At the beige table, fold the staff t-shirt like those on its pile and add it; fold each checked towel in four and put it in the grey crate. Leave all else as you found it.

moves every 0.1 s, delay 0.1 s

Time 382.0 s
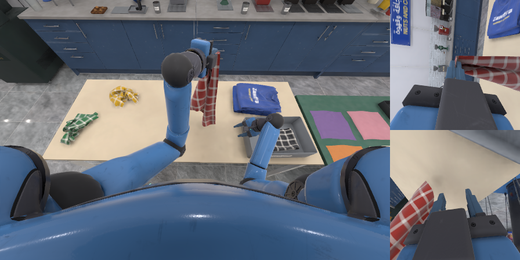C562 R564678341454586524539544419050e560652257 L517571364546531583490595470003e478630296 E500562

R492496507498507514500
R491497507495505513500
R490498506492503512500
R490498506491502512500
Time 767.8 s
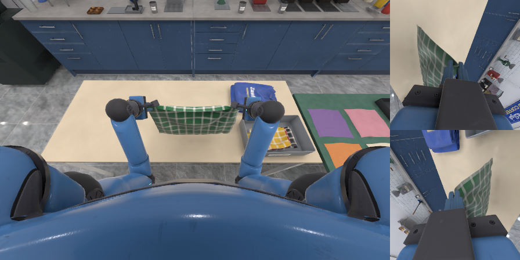C562 R557631349492575566497566425003e556651263 L444631350508575565497435576013e444651264 E500562

hold
hold
hold
hold
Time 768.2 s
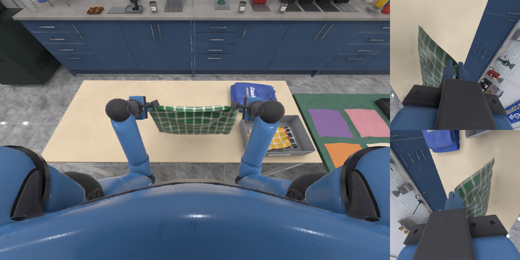C562 R557631349492575566497566425003e556651263 L444631350508575565497435576013e444651264 E500562

hold
hold
hold
hold
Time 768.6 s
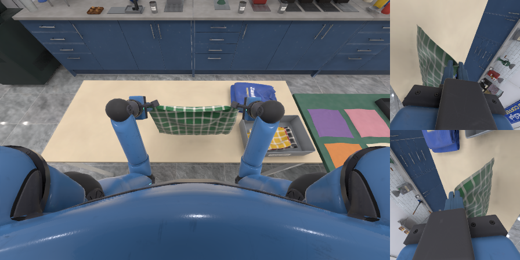C562 R557631349492575566497566425003e556651263 L444631350508575565497435576013e444651264 E500562

hold
R500508506 L500508505
R500517513 L500517512
R500522520499500500500 L500521520499500500500
R500522527498500500500 L500523527
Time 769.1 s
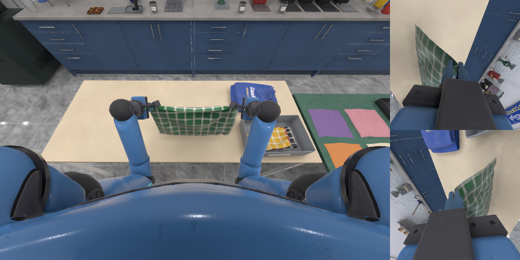C562 R557636353492575565497565424003e556651262 L443636354508576565497435576013e445651263 E500562

R500522534498500500500 L501523534498501500500
R500522538 L501522538498501500500
R501523541499500500500 L500523541498500500500
R501524542498500500500 L500525542
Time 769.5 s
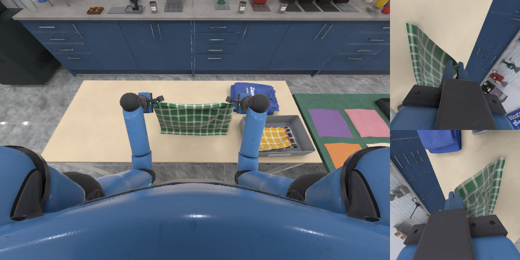C562 R557647369492577563497563422003e556650267 L444647369509578562498438578013e444650268 E500562

R500525541498500500500 L500526541498500501500
R500527540499500500500 L500527540
R500529540499500500500 L500529540499500500500
R500530539498500500500 L500531538498500500500
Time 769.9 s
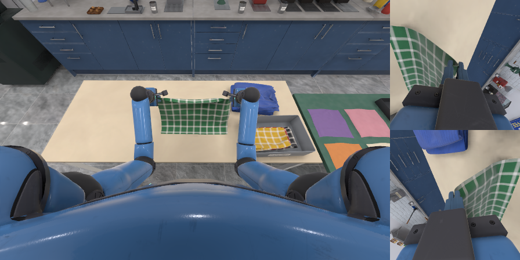C562 R557659387492579560497560420003e557646278 L444659388508580560498440580013e444646279 E500562

R500532536498500500500 L500532536498500500500
R500533535499500500500 L500533535499500500500
R500533533 L500534533499500500500
R500533530500500500500 L500534530
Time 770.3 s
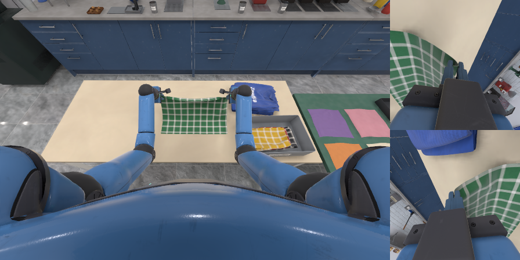C562 R557674404491581558497558418003e557641290 L444674404508582557498443582013e444640290 E500562

R500533527499500500500 L501533527500500500500
R500532525499500500500 L501532524499500500500
R500528520 L500528520
R500522514 L499522515
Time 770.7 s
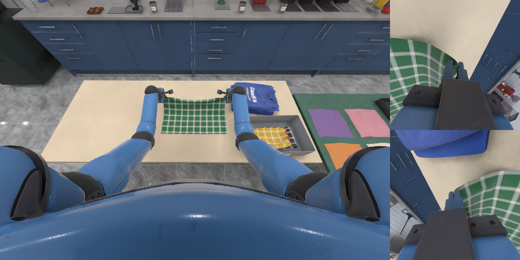C562 R557689415491582556497556417003e557632302 L444690416508583555498445583013e443632302 E500562

R500515509 L499515509
R500508505 L500509504
R500503501 L500503501
L500500500
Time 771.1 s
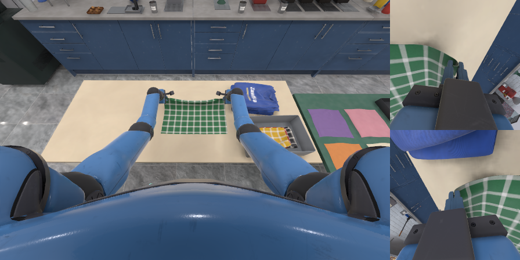C563 R557695419491582557497557418003e558626308 L444696419508583555498445583013e443625310 E500562

hold
hold
hold
hold
R501494496499500500500 L500494496499500500500
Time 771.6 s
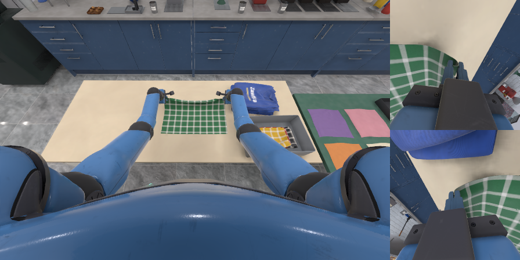C562 R557695419491582557497557418003e558626309 L444696419508583556498444583013e443624310 E500562

R500488491497500500500 L500488491498500500500
R500484484496500500500 L499484483497500500500
R499482478496500500500 L499482477496500500500
R499483472495500499500 L499483472494500500500
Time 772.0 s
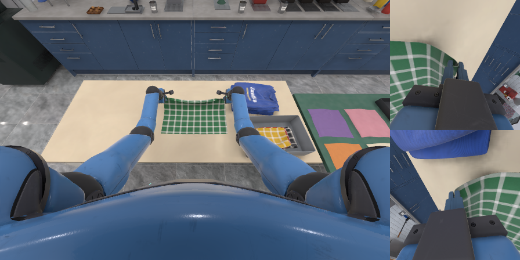C563 R557691415491584553497553416003e557630304 L444692415508584553498447585013e443629305 E500562

R499486468493499500500 L498486469493501500500
R499491465493499500500 L498491465493501500500
R499495463493500500500 L499495463493500500500
R498500461492500500500 L499499461492500500500
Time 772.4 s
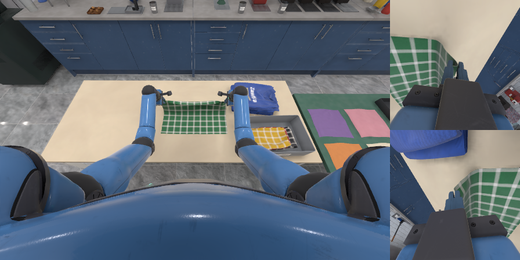C562 R556685402491588546498546411003e557638295 L443685402509589545498455589013e443637295 E500562

R498504460491499500500 L499504460491501500500
R499510460490499500500 L499510460490501500500
R499515461490500500500 L499515461490500500500
R499519463491500500500 L499518463491500500500
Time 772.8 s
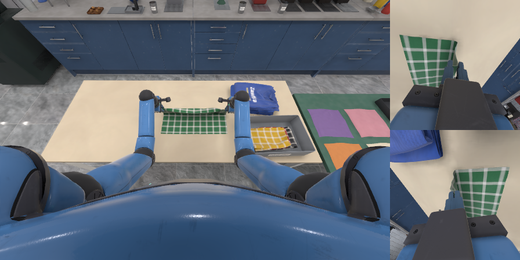C562 R556686384491593535499535406003e557643285 L443687385509594534499466594013e443643286 E500562

R499521465492500500500 L499521465492500500500
R499523469493500500500 L499523468493501500500
R500524473493499500500 L499524472493501500500
R500523479494499500500 L500523479494500500500
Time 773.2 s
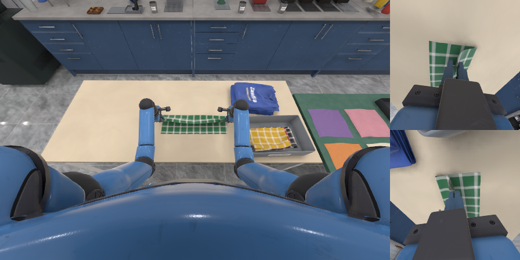C562 R555696369491597523499523403003e556647276 L442696369509597522499478597013e444647277 E500562

R500519485495500500500 L500519485495500501500
R500511492 L500510493
R500503498499500500500 L500503498
hold
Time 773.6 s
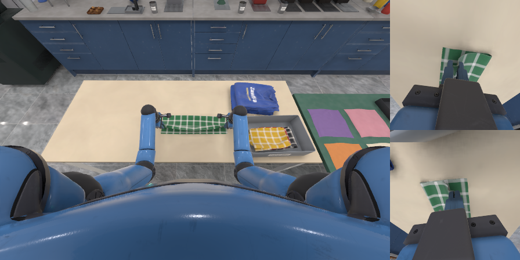C562 R555704362491598516499516401003e556648272 L442704362508598515500485599013e444648273 E500562

hold
L500500500
hold
hold
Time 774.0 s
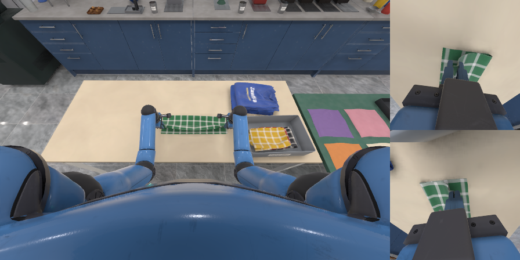C562 R555704362491598516499516401003e556648273 L442704362508598515500485599013e444648273 E500562

R500489509502500500500 L500489510502500500500
R501478520504500500500 L499478520504500500500
R501472528505500500500 L499472527505500499500
R500471532506500500500 L500471532506500499500
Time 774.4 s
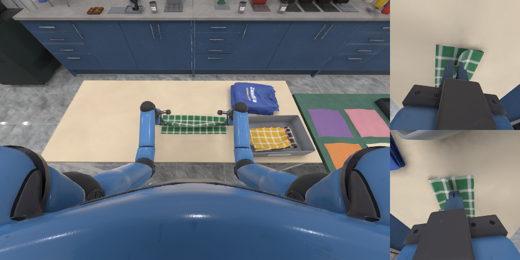C562 R556697368491598520499520402003e556647275 L442697368508598519500481598013e444647276 E500562

R500472536508501500500 L500472537508499500500
R500474539509501500500 L500474539509499500500
R500479541509500500500 L500479541509500500500
R500485542509500500500 L501485542509500500500
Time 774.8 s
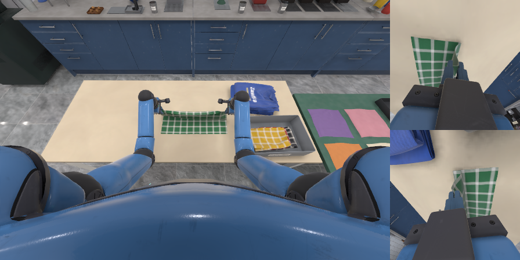C562 R555685384491594532499532405003e556643285 L442686385509595531499469595013e443643286 E500562

R500493540509501500500 L501493540509499500500
R500499537508501500500 L500499537508499500500
R500503529505500500500 L500504528505500500500
R500505518503500500500 L500506518503500500500
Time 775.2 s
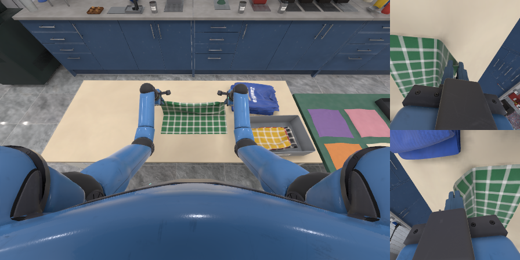C562 R555683401491590542498542409003e557637296 L442683402509591542498458591013e443636296 E500562

R501502504 L500502503
R501497490499500500500 L501496489499500500500
R500495479497500500500 L500495477497500500500
R500497473496500500500 L500497471496501500500
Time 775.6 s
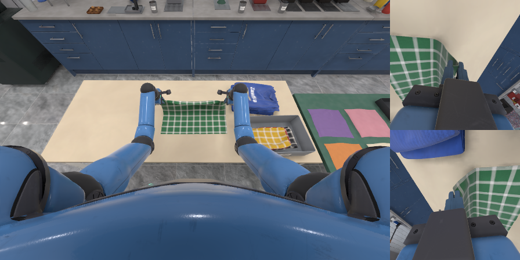C563 R555684401491590542498542409003e557635297 L442684401509590542498458591013e443635298 E500562

R500502471495499500500 L500502468494501500500
R500508470493499500500 L500508467493500500500
R500515468493500500500 L499515466493500500500
R500521467493500500500 L499521465493500500500
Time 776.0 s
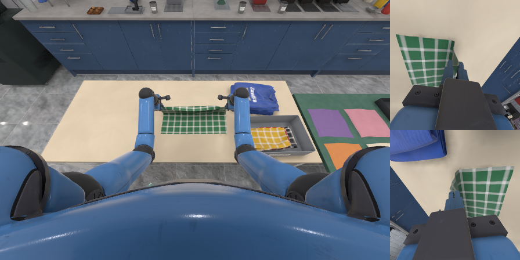C562 R555686389491593534499534406003e557640290 L442686387509594534499466594013e443641290 E500562

R500526467493500500500 L500525465493500500500
R500529467493500500500 L500528466493500501500
R500530469493500500500 L499530468493501501500
R500529472493499500500 L500529472493501500500
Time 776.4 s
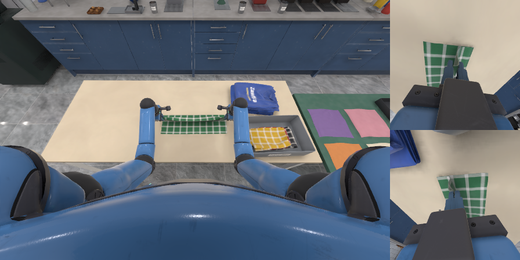C562 R555698374491597524499524403003e556645281 L442698372508597524499476597013e444646280 E500562

R500525478494499500500 L500525477494500500500
R500520483495500500500 L500520483495500500500
R500514489496500500500 L500514489496500500500
R500509493497500500500 L500509493497500500500
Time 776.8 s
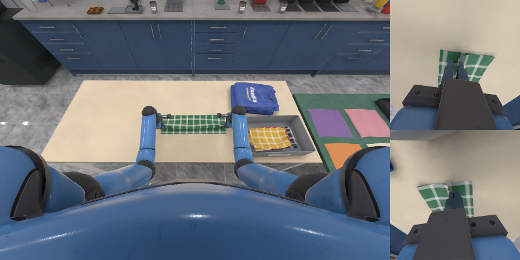C562 R556708365491598516499516401003e556647276 L442708363508598515500485599013e444648274 E500562

R500504496 L500504497
L500501499
hold
hold
hold
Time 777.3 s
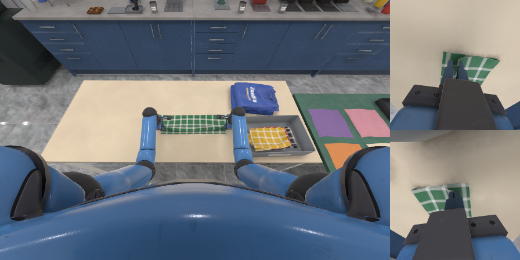C562 R556710363491599514499514401003e556647275 L442710361508599513500487599013e444648274 E500562

R500504497498500500500 L500504497498500500500
R500508493496500500500 L500508494496500500500
R500509493495500500500 L500509493496500500500
R500508494496499500500 L500507494496500500500
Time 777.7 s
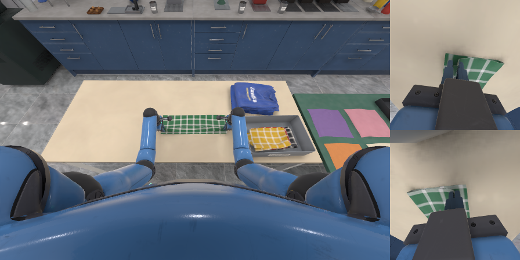C562 R556712361491599510499510401003e556647276 L442712360508599510500490600013e444648274 E500562

hold
R500501499499500500500
hold
hold
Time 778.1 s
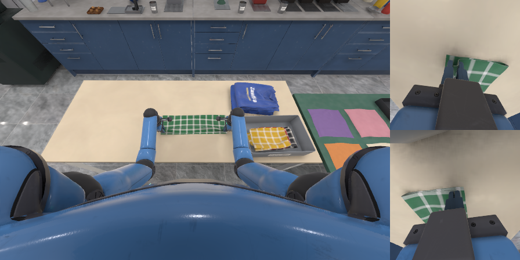C562 R556714360491599507500507400003e556647277 L442714358508599507500493600013e444647275 E500562

R500499500500500500540 L500500500500500500540
R500499500500500500540 L500500500500500500540
R500499499500500500540 L500500500500500500540
R500500499500500500540 L500500499500500500537
R500500500500500500540
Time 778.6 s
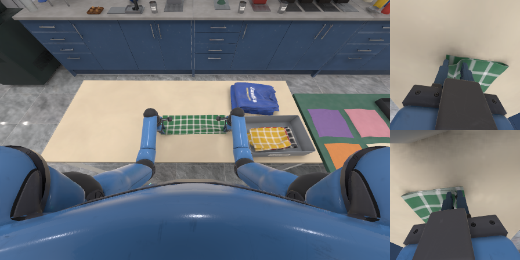C562 R556714360491599507500507400021e556647277 L442714358508599507500493600039e444647275 E500562

R500500500500500500527
hold
hold
hold
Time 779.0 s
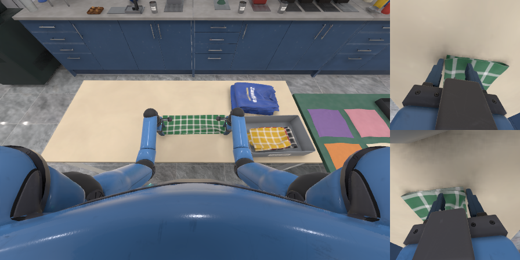C562 R556714360491599507500507400055e556647277 L442714358508599507500493600055e444647275 E500562

R500499500
hold
R500499498499500500500 L499500498499500500500
R500500496498500500500 L499500496498500500500
R500500493498500500500 L500499493498500500500
R500500489498500500500 L500499490498500500500
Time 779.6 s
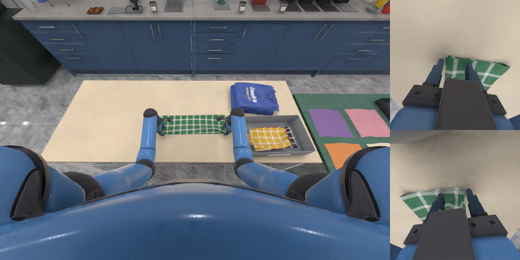C562 R556714359491599506500506400055e556647277 L442714357509599505500495600055e444647275 E500562

R500500486 L500500487
R500500485 L500500485
R500499485 L500499485
R500498486 L500498486
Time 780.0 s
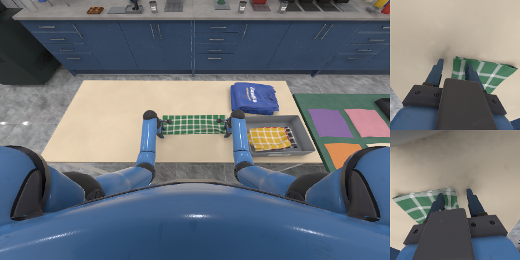C562 R556714354491600504500504400055e556649272 L442714352509600504500496600055e444649270 E500562

R500496487 L500496487
R500493489 L500493488
R500486491501500500500 L500486491
R500480494502500500500 L500480494501500500500
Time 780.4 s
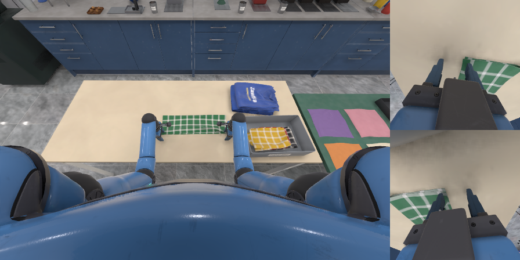C562 R556712348491600504500504400055e556650266 L442712346509600504500496600055e445651265 E500562

R500476496503500500500 L500475497503500500500
R500475498503500500500 L500475499504500500500
R500484500502500500500 L500485499
L500495500
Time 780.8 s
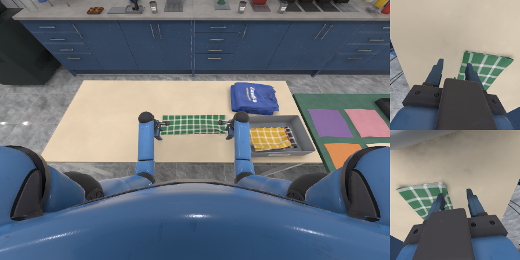C562 R556702346491599509500509400055e556651262 L442702345508599508500492600055e445651261 E500562

hold
hold
hold
hold
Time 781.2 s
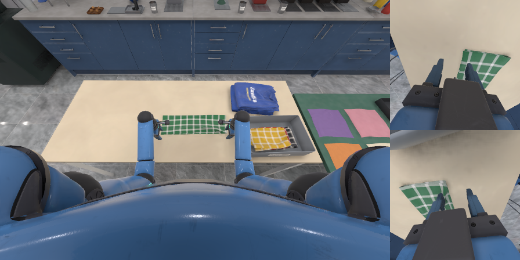C562 R556701346491599509500509400055e556651262 L442700345508599508500492600055e445651261 E500562

R495499501500497499539 L498498499501500500500
R491498503500492498500 L495496499
R486497505500488498500 L493493499502500501500
R482497506500485497500 L491491499503500501500
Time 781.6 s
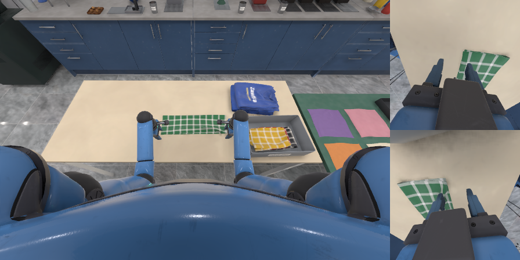C562 R553700347492599509506509401055e555651263 L441700345508599509500491600055e445651261 E500562

R481497507500483497500 L489491498502500501500
R481497506500483497500 L489491498502500501500
R480497506500483497500 L490491498502500502500
R481497507500484497500 L490491498502500502500
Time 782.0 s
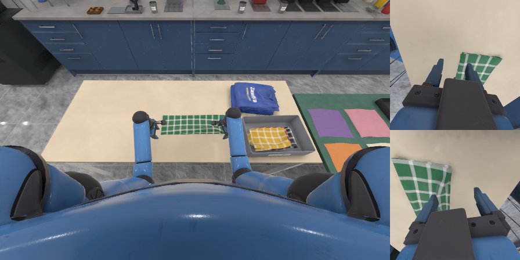C562 R545699350495600507531508405094e553650267 L436696344507599513500487599055e444652259 E500562

R481497507500484497500 L490491498503500501500
R481497507500483497500 L489491499503499501500
R481497506500483497500 L489491499502499501500
R480498507500484497500 L490491498502500501500
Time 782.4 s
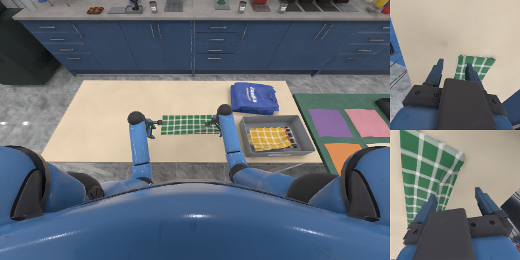C562 R537698353498600506554506416094e550649271 L432691343505598517500483599055e444652257 E500562

R479501509500483498500 L490492498502500501500
R479504511499483499500 L490493499502500501500
R478506512499483500500 L490493499502500501500
R477506512499483500500 L489493499
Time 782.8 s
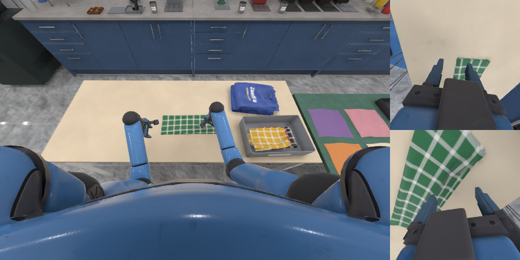C562 R527698357500600505575503433094e546646277 L427688343503598520500480598055e444652256 E500562

R477506512499484500500 L490493499501500501500
R478506512499484500500 L490493499502500501500
R478506512499483500500 L489493499502500501500
R478506512500483500500 L490493499502500501500
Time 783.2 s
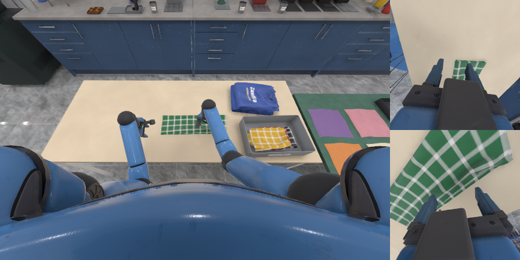C562 R517702362500600503589502455094e542642285 L422685342502597522500478597055e443652256 E500562

R477506512500483500500 L490493499502500501500
R478506512499483500500 L490493499
R478506512499483500500 L490492500502500501500
R478506512499484500500 L490493500
